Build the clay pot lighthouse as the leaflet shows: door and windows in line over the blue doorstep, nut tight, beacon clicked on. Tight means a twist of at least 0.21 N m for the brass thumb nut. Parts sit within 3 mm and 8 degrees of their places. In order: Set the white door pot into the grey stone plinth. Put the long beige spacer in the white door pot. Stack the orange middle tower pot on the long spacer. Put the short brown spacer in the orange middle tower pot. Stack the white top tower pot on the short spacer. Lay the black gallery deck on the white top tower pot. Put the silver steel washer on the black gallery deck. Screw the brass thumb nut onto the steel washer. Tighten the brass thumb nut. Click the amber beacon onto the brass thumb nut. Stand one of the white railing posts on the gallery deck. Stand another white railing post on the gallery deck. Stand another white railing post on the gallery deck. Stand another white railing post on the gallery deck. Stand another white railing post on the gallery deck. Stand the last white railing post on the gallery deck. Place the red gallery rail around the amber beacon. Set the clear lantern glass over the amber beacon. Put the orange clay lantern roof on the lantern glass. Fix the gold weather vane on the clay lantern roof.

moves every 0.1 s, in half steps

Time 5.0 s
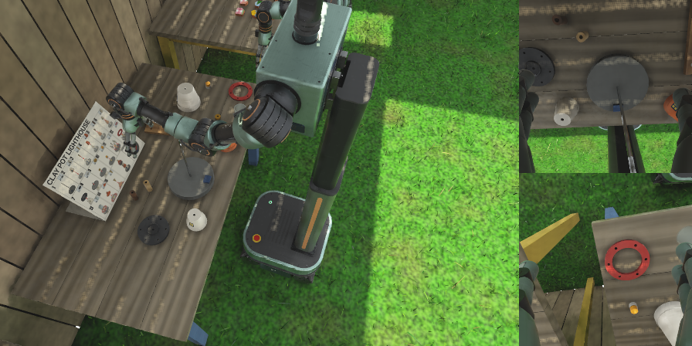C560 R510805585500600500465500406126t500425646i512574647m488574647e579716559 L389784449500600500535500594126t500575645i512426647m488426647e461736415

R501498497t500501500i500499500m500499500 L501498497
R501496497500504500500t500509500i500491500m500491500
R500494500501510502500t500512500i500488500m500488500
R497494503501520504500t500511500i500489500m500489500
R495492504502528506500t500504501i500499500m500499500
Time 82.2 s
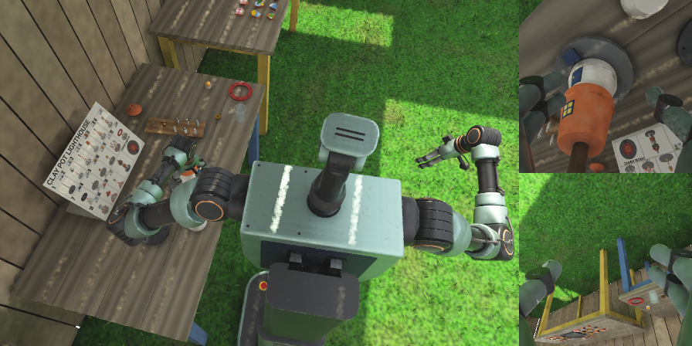C560 R656776423477592532418499442084t500449645i512550647m488549646e656735327 L434808421494599511419501442077t500548645i512453647m488454646e412735342

L495558427492536494500
L498560424492536494500
L500560423490534495500
L502558427490532497500
L503556437491530499500
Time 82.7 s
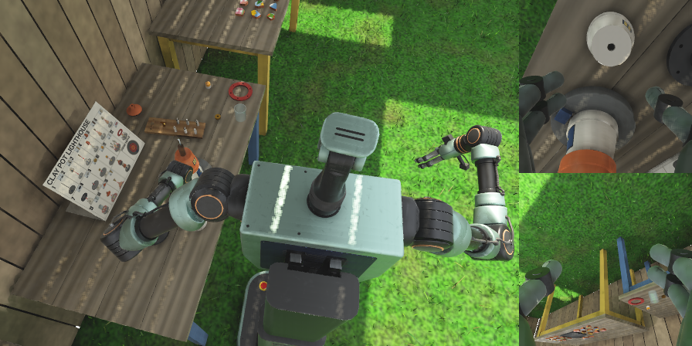C560 R656776423477592532418499442084t500449645i512550647m488549646e656735327 L434823403499600505405501468077t500548645i512453647m488454646e411733331

R499498498 L505548456493524498500
L503538473493518498500
L502524487496512499500
L500512494498506501500
hold
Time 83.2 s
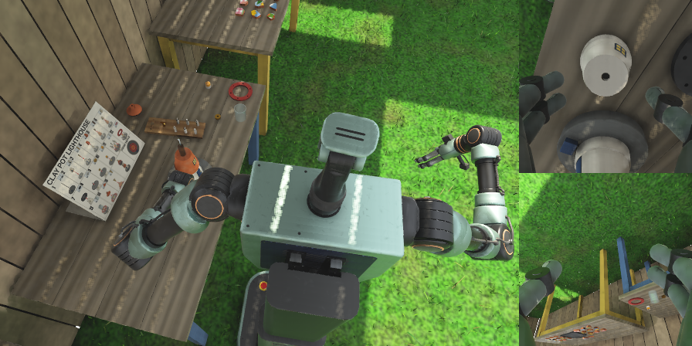C560 R656776423477592532418499442084t500449645i512550647m488549646e656735327 L434832396500600500402500483077t500548645i512453647m488454646e416740327

L499500498
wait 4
L497500499
hold
L497498499
hold
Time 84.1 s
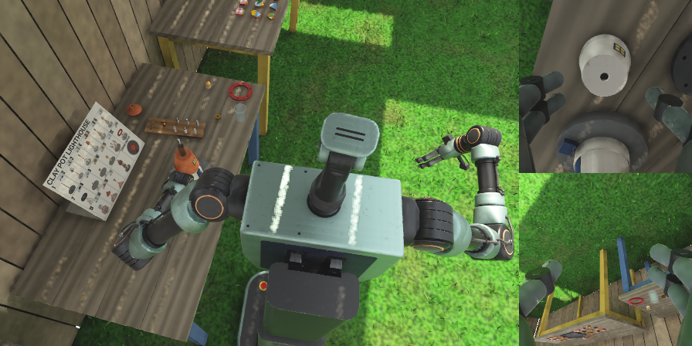C560 R656776423477592532418499442084t500449645i512550647m488549646e656735327 L434833396500600500402500483077t500548645i512453647m488454646e416740327

hold
L499520498
L499540498
L502554499
L500558500
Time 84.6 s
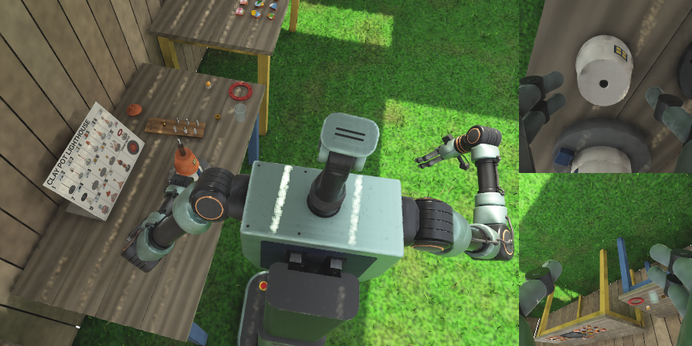C560 R656776423477592532418499442084t500449645i512550647m488549646e656735327 L434840396500600500402500483077t500548645i512453647m488454646e422746327

L499546498
L499530498
L499512498
hold
hold
L499500498t500495500i500504500m500505500
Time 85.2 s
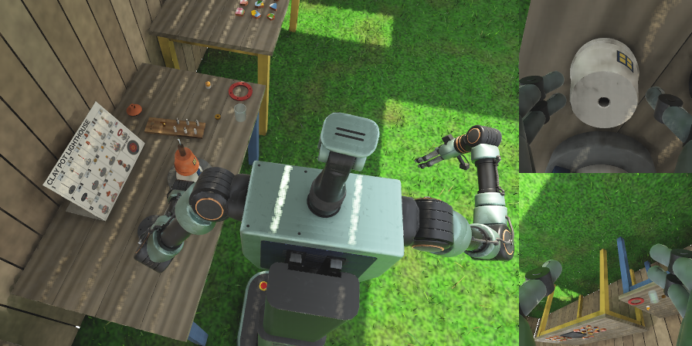C560 R656776423477592532418499442084t500449645i512550647m488549646e656735327 L434848396500600500402500483077t500548645i512453647m488454646e428750327

Lt500494500i500505500
Li500505500m500505500
Lt500495500i500505500m500505500
Lt500495500i500505500m500505500
Lt500495500i500505500m500505500
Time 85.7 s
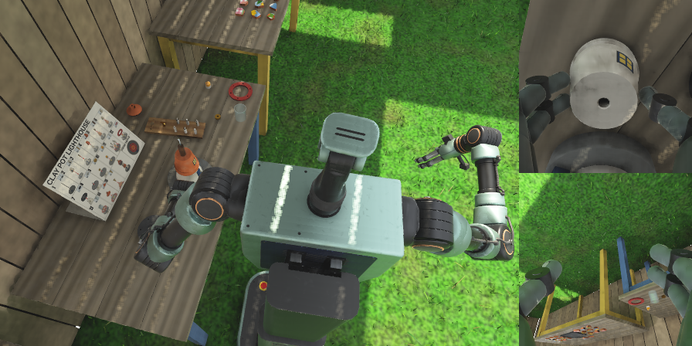C560 R656776423477592532418499442084t500449645i512550647m488549646e656735327 L434848396500600500402500483063t500540645i512460647m488460646e428750327

Lt500495500i500505500m500505500
Lt500499500i500501500m500501500
Lt500491499i500507499m500507499
Lt500481496i500514498m500514498
L499496498t500475494i500519497m500519497
L499482498m500519497
L499470498t500475493i500520496m500521496
L499470498
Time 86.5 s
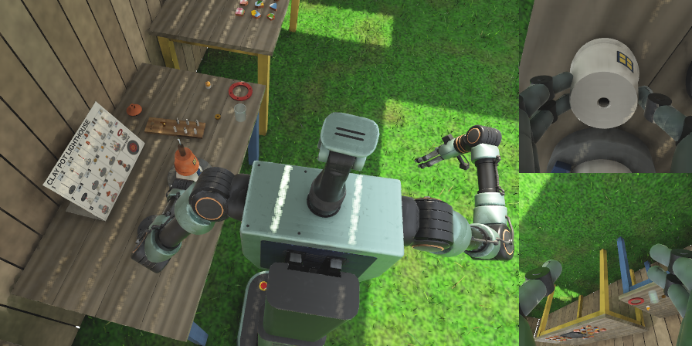C560 R656776423477592532418499442084t500449645i512550647m488549646e656735327 L434845396500600500402500483056t500537645i512463646m488463646e426748327

L499474498m500520496
L502484499
hold
L499498498
hold
L500494500
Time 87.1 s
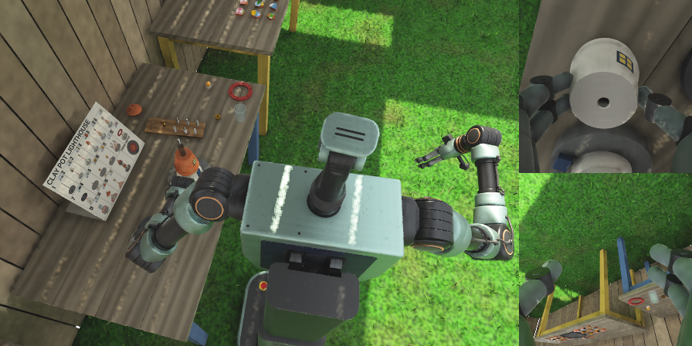C560 R656776423477592532418499442084t500449645i512550647m488549646e656735327 L434841396500600500402500483056t500536645i512463646m488463646e423746327

L499482509500496500500
L499464520502488499500
L499440532502478499500
L500422542500470500500
L500414547500466500500
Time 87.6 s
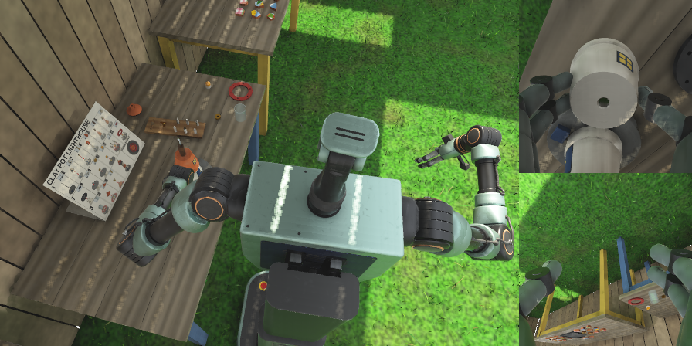C560 R656776423477592532418499442084t500449645i512550647m488549646e656735327 L434830403500600500405500468056t500536645i512463646m488463646e417741331

L502412548500462500500
L505412545500462500500
L508416540500462500500
L509416537499462498500
L511414536499462498500
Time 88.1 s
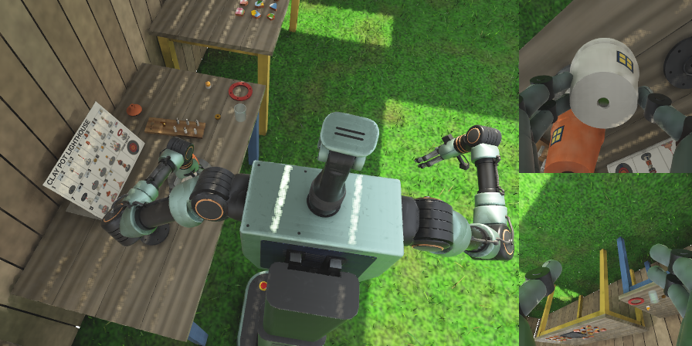C560 R656776423477592532418499442084t500449645i512550647m488549646e656735327 L436807416500600500423500437056t500536645i512463646m488463646e408731342

L515414535497464499500
L515414535497462497500
L514414533499462496500
L513416531499464496500
L511418530499464496500
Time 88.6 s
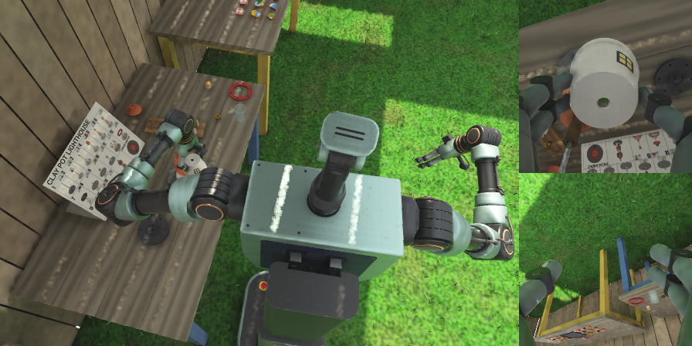C560 R656776423477592532418499442084t500449645i512550647m488549646e656735327 L440786424502600499446500416056t500536645i512463646m488463646e406725353

L506422530499462496500
L501426532499462496500
L495432534499462498500
L485440535499462498500
L475450537500462500500
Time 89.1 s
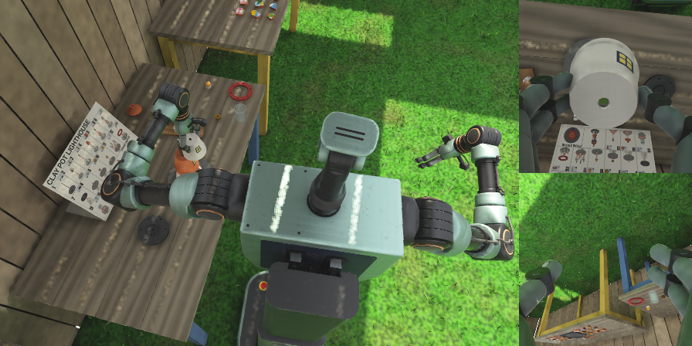C560 R656776423477592532418499442084t500449645i512550647m488549646e656735327 L440765435506600499482500402056t500536645i512463646m488463646e408724363

L464460536501464502500
L456472537501464504500
L451484535499464504500
L450496533499462504500
L458514526500464506500
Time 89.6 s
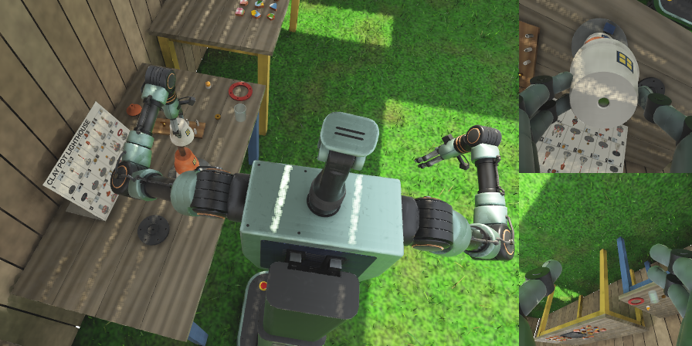C560 R656776423477592532418499442084t500449645i512550647m488549646e656735326 L428759446503600500518500402056t500536645i512463646m488463646e412726371

L469532515501468508500
L485556505500480506500
L496574499501494502500
L501576497
L501564497
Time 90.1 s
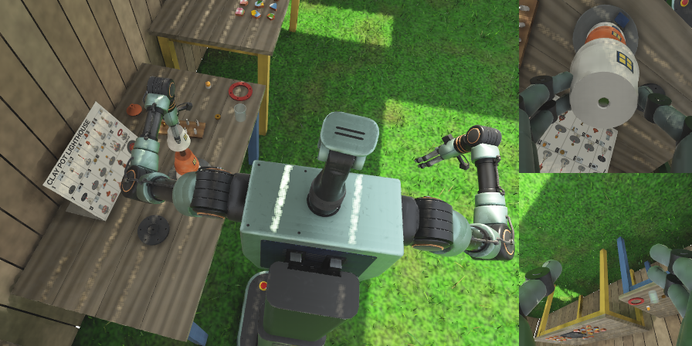C560 R656776423477592532418499442084t500449645i512550647m488549646e656735326 L424773448500600500533500405056t500536645i512463646m488463646e417733370

L501544497
L499524496
L499510496
hold
L501496497
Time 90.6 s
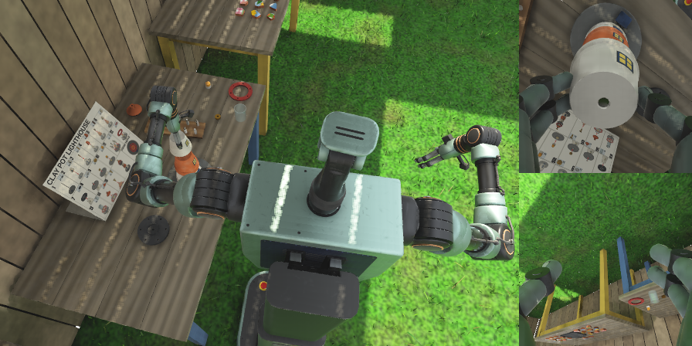C560 R656776423477592532418499442084t500449645i512550647m488549646e656735326 L424783448500600500532501405056t500536645i512463646m488463646e419736369

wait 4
L501496497
hold
hold
hold
L501500496
L501502496
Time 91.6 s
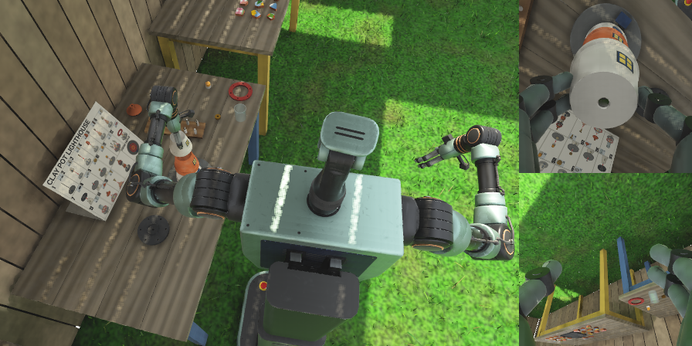C560 R656776423477592532418499442084t500449645i512550647m488549646e656735326 L424783448500600501532501405056t500536645i512463646m488463646e419736369

L499506496
L499508496
L501508497
L501508497
L499508498
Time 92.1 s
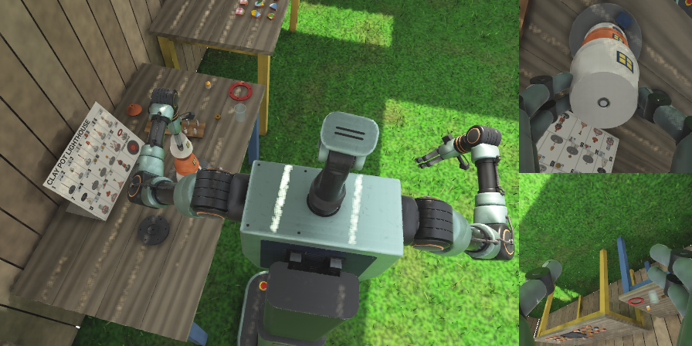C560 R656776423477592532418499442084t500449645i512550647m488549646e656735326 L424786448500600500532501405056t500536645i512463646m488463646e420737369

L499508496
hold
hold
hold
L501512497
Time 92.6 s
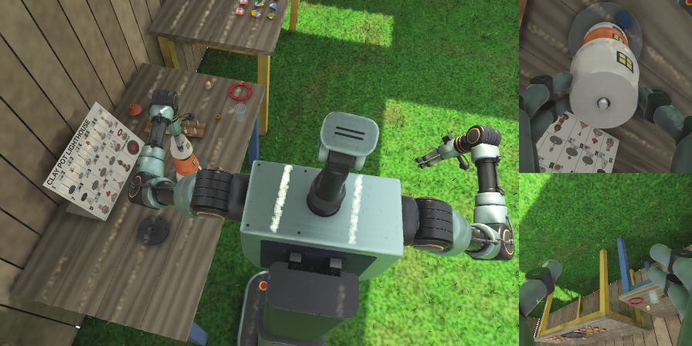C560 R656776423477592532418499442084t500449645i512550647m488549646e656735326 L424787448500600501532501405056t500536645i512463646m488463646e420737368

L501530497
L501540497
L499538498
L499530498
L499520498
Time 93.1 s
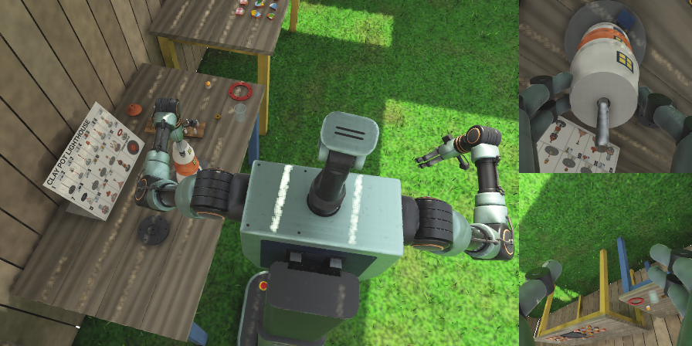C560 R656776423477592532418499442084t500449645i512550647m488549646e656735326 L424797448500600500532500405056t500536645i512463646m488463646e424741368

L499508498
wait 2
Lt500487498i500510499m500510499
Lt500501500i500501500m500501500
Lt500502500i500499500m500499500
Lt500502500i500497500m500497500
Lt500503500i500496500m500496500
Lt500506500i500494500m500494500
Lt500506500
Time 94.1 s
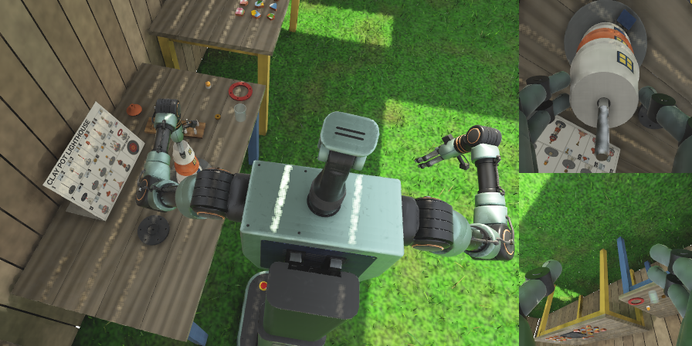C560 R656776423477592532418499442084t500449645i512550647m488549646e656735326 L424798448500600501532501405064t500540645i512459647m488459647e424742368

Li500497500m500497500
Li500499500m500499500
hold
L501488497
L501470497
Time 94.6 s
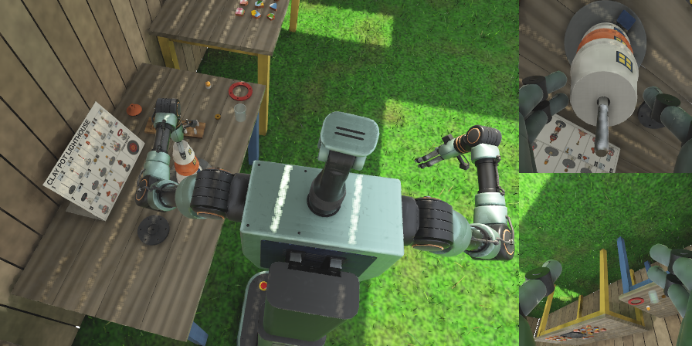C560 R656776423477592532418499442084t500449645i512550647m488549646e656735326 L425796448500600501532501405072t500545645i512456647m488456647e424742368

L496452495t500508500i500492500m500492500
L488442491t500517500i500483500m500483500
L469462479501502497500t500524500i500477500m500477500
L443508461501502496500t500523500i500482501m500482501
L431546444501504496500t500514500i500488500m500488500
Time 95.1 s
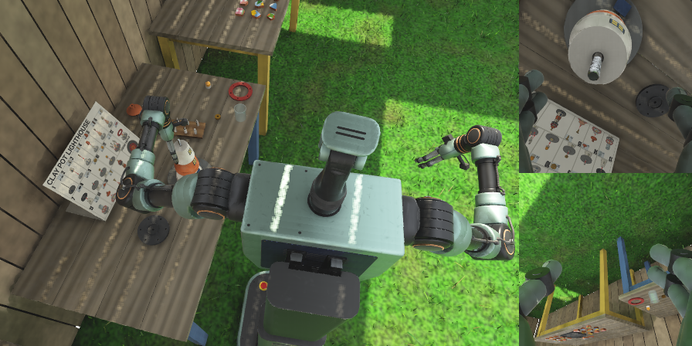C560 R656776423477592532418499442084t500449645i512550647m488549646e656735326 L416791443501600501531500405122t500571646i512432647m488432647e414733364

L437560436501504497500i500492499m500492499
L448566432501504497500t500502500i500495499m500495499
L457568428500506500500
L466568423500506500500
L472568421500506500500
